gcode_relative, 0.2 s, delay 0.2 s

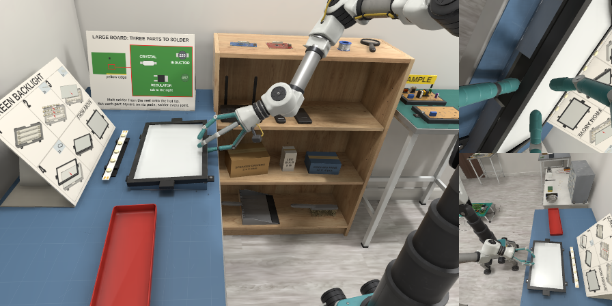R 536 -480 52, 80 -15 -58, 57 -10 82, 40, tips 0 -28 200, 23 13 200, -23 13 200. Base. Camera 689 381 618, -23 -79 -56, -97 24 5

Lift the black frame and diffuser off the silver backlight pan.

G91 G1 X-0.1 Y0.1 Z0.6 A0.0 B0.0 C0.0 S37.6
